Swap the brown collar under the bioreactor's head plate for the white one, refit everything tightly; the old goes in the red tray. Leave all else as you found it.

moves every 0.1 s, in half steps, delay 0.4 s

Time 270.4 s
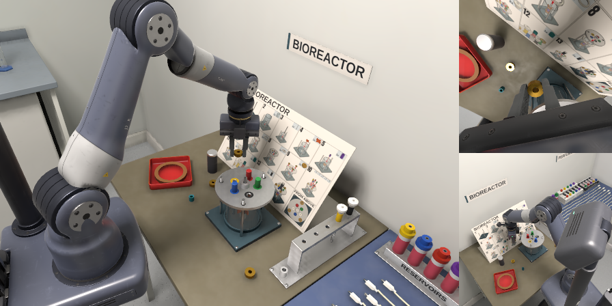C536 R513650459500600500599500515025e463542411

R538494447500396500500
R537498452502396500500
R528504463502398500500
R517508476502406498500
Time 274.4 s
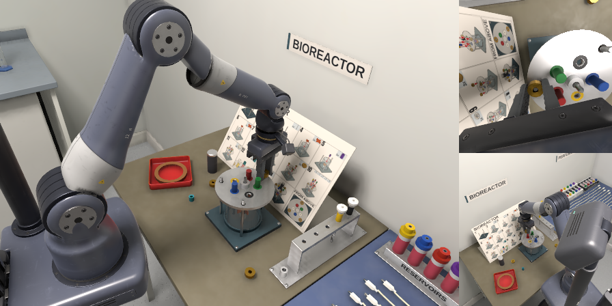C536 R529652438501600500417501444025e470543403

hold
hold
hold
R500498500500456500500
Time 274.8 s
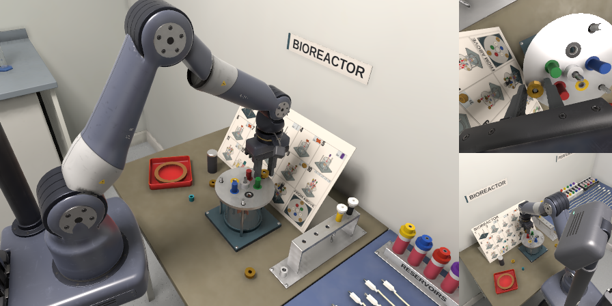C536 R529653438500600500412500453032e471543404

R498498498500410500500
R498498498502392500500
R500498498502392500500
R500500498502392500500
R500500498500390500500
R498498498500392500500
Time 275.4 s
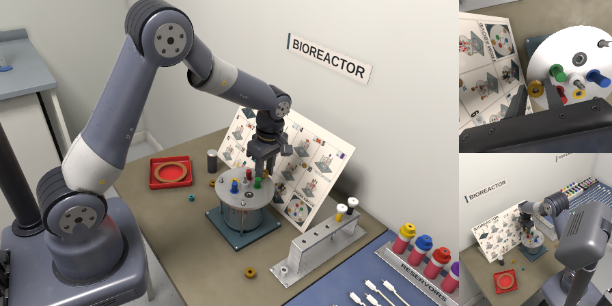C536 R529653438500600500431500427032e471543404

R498498498500390500500
R498500498502392500500
R500500498502390500500
R500498498500388500500
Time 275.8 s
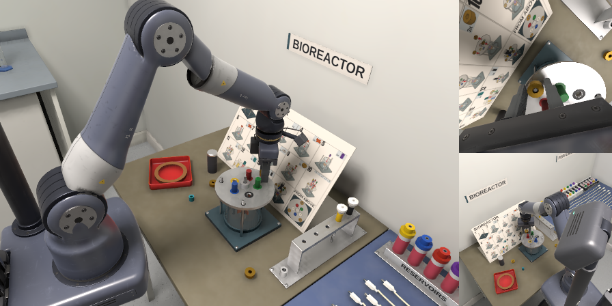C536 R529653438500600500517500401032e471543404

R500498498500390500500
R498498498500390500500
R500498498502390500500
R500498498502390500500
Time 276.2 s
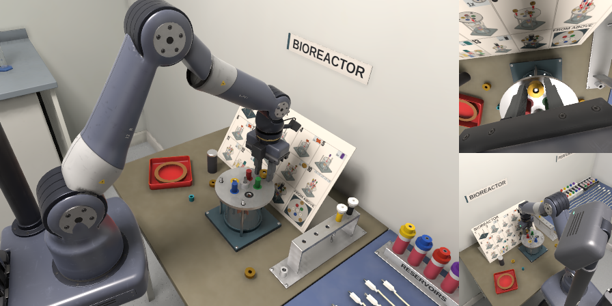C536 R529653438500600500583500445032e471543404

R500500498500390500500
R498500498500390500500
R498500500500390500500
R500498498500392500500
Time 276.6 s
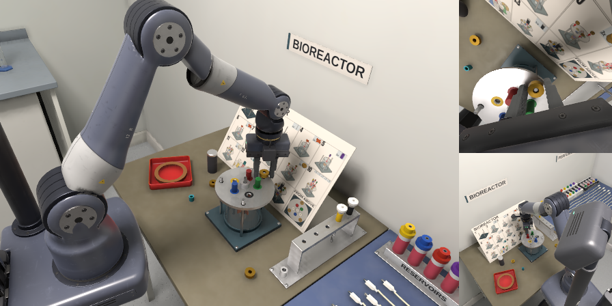C536 R529653438500600500599500513032e471543404

R500498498502390500500
R498498498502390500500
R498498498500398500500
R500500498500436500500
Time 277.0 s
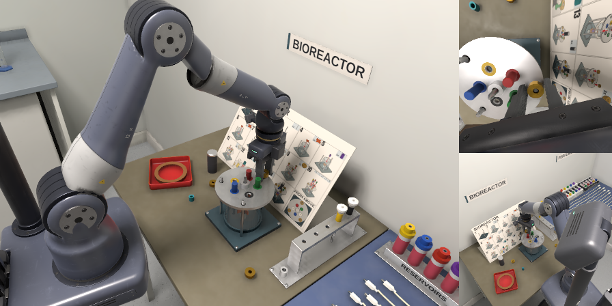C536 R529653438500600500549500587032e471543404

R500500498
hold
R498498498500500500468
hold
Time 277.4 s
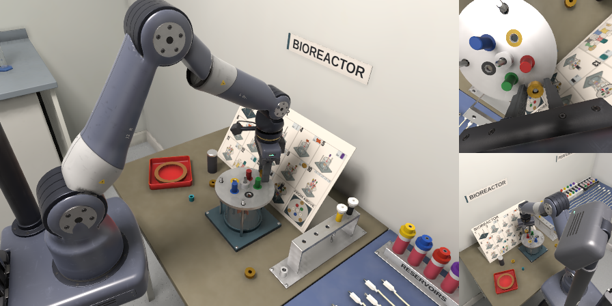C536 R529653438500600500475500597032e471543404

hold
hold
hold
hold
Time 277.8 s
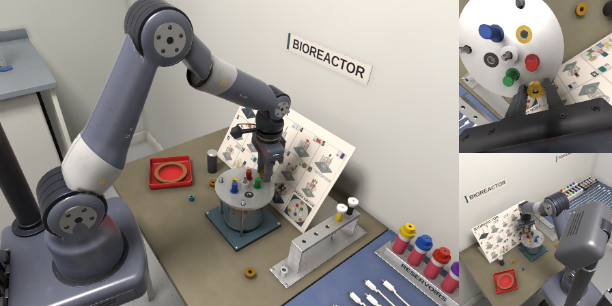C536 R529653438500600500471500596027e471543404

R500498498500546500500
R500498498500592500500
R500498498500608500500
R500498498500608500500
R500498498498608500500
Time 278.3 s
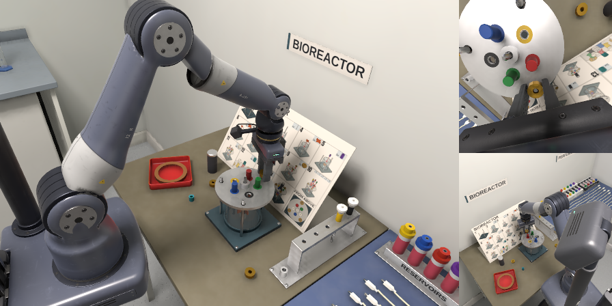C536 R529653438500600500484500599026e471543404

R500498498498612500500
R500498498498612500500
R498498498498610500500
R498498498498608500500
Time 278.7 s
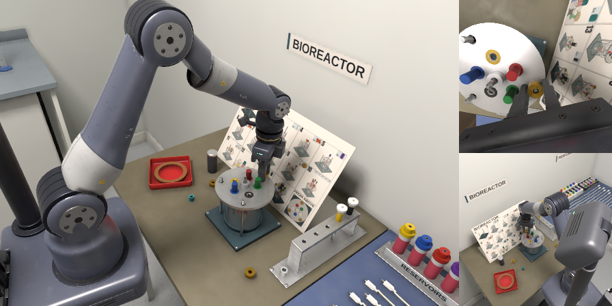C536 R529653438500600500552500585026e471543404

R498498498498610500500
R498498498498610500500
R498498498498608500500
R498498498500608500500
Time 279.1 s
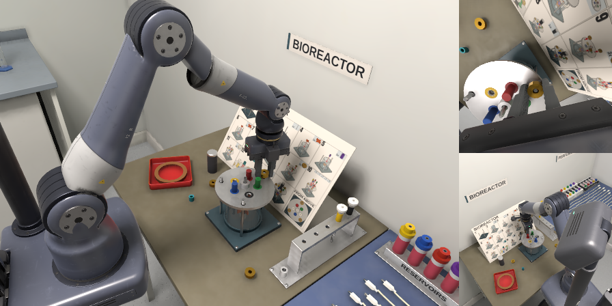C536 R529653438500600501600500510026e471543404

R498498498500610500500
R498498498500612500500
R498498498500608500500
R498498498498610502500
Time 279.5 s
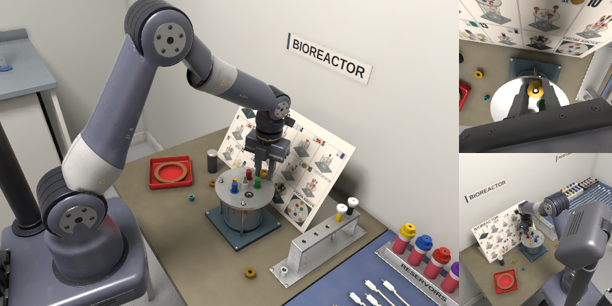C536 R529653438501600500575500434026e471543404

R498498498498610500500
R498496498500610500500
R498496498500608500500
R498496498498610500500
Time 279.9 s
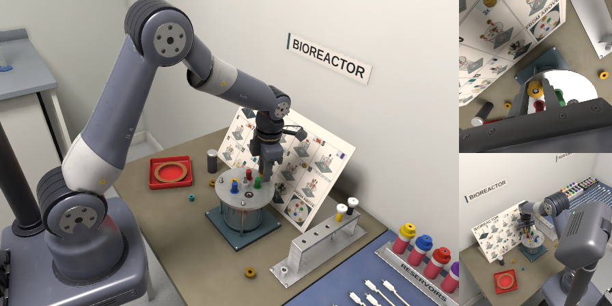C536 R529653438500600500513500401026e471543404

R498496498498604500510
R498496498498564500506
R498498498500522500500
R498500498500504500500
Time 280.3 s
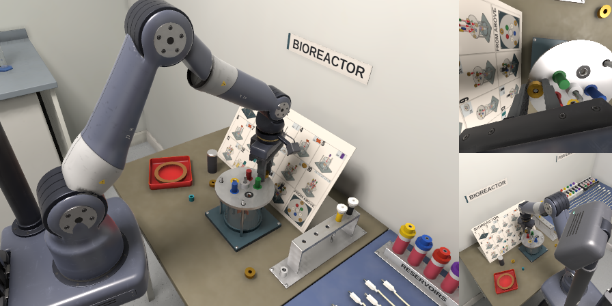C536 R529653438500600500436500423026e471543404

hold
hold
R500498498500454500500
R500498498500408500500
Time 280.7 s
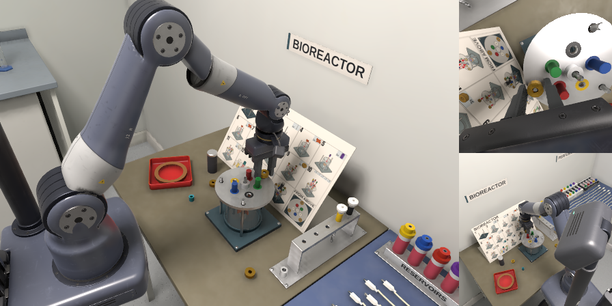C536 R529653438500600500411500454032e471543404

R500498498500390500500
R498500498502390500500
R498500500502390502500
R500498498500390500500
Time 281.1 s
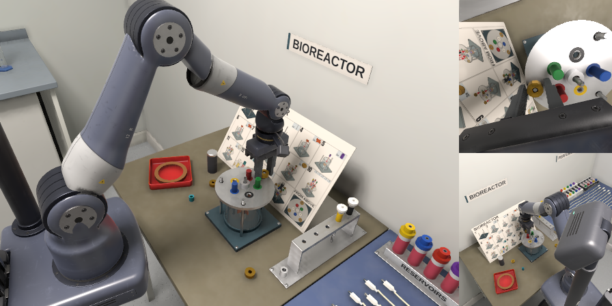C536 R529653438500600500424500435032e471543404

R500498498500392500500
R498498498500390500500
R500500498502392500500
R500498498502392500500
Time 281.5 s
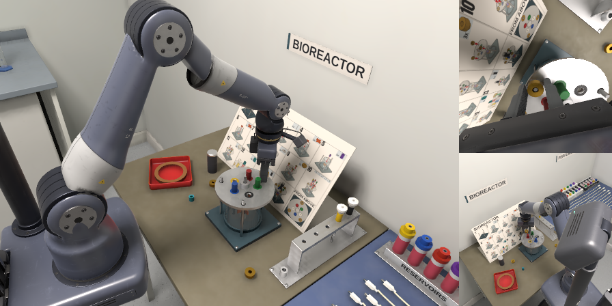C536 R529653438500600500506500400032e471543404

R500498498500390500500
R498498498500388500500
R498500498500392500500
R500500498500390500500
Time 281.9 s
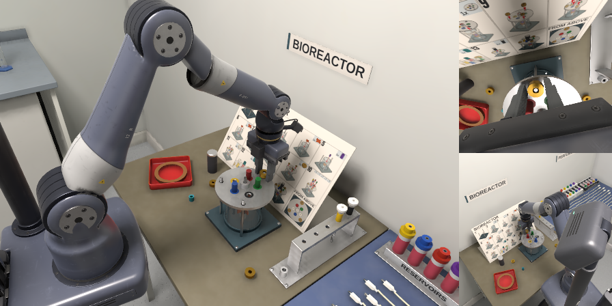C536 R529653438500600500570500429032e471543404

R500498498500390500500
R498498498502390500500
R498498498502390500500
R500498498500390500500
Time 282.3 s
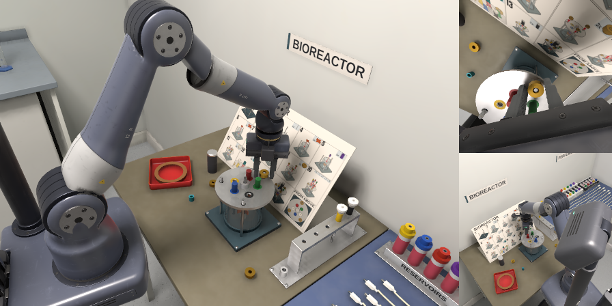C536 R529653438500600500600500503032e471543404

R500498498500392500500
R500500498500392500500
R500500498502390500500
R498498498502398500500
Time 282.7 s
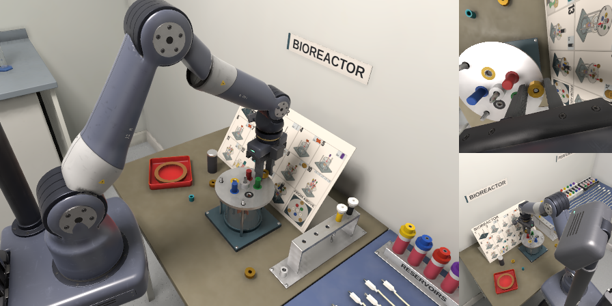C536 R529653438500600500565500576032e471543404

R498498498500438500500
R498498498500476500500
hold
R500498498500500500468
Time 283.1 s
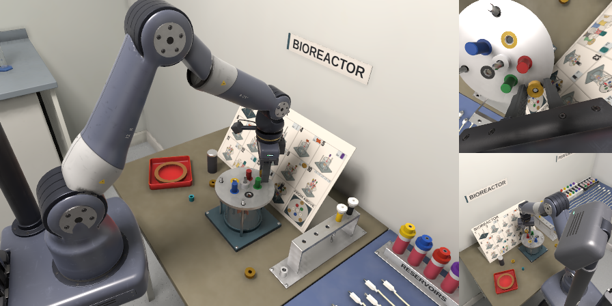C536 R529653438500600500490500600032e471543404

hold
hold
hold
hold
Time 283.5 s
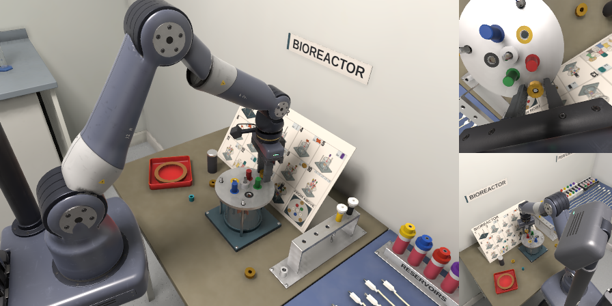C536 R529653438500600500471500596032e471543404

hold
R498500498500546500500
R498500498500592500500
R498500498500608500500
R498500498500610500500
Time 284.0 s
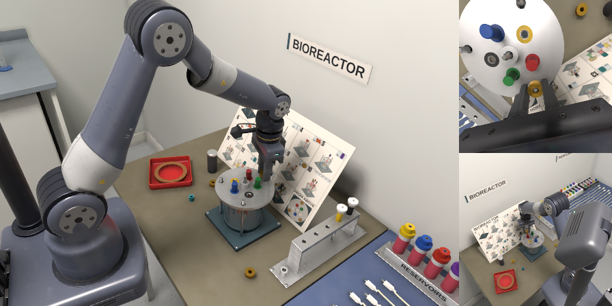C536 R529653438500600500471500596024e471543404

R498500498498610500500
R498500498498608500500
R498500498498610500500
R498500498498610500500
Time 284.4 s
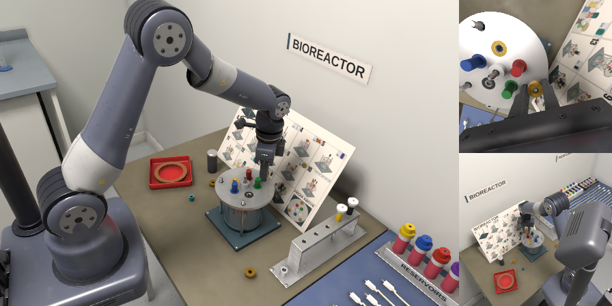C536 R529653438500600500534500594024e471543404

R498500498498608500500
R498500498498608500500
R498498498498610502500
R498498498498610502500
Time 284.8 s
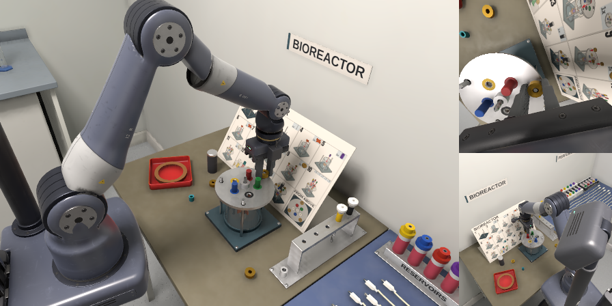C536 R529653438501600501596499529024e471543403

R498498498498608502500
R498498498500608502500
R498498498500610500500
R498498498498612500500
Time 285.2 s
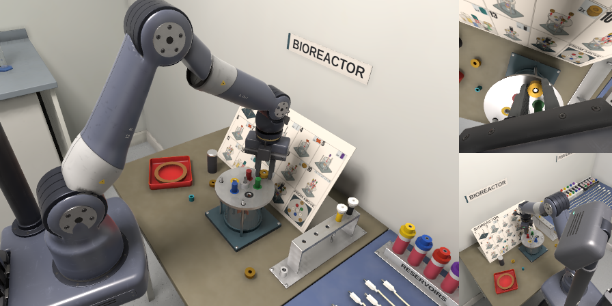C536 R529653438501600500586500449024e471543404

R498498498500610502500
R498498498500610500500
R498498498500610500500
R498498498500610500500
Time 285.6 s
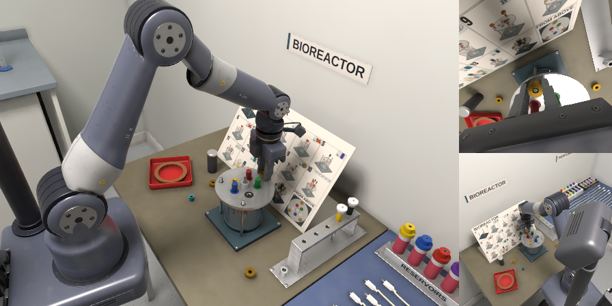C536 R529653438501600500522500403024e471543404

R498498498498610500500
R498498498498602500510
R498498498500564500508
hold
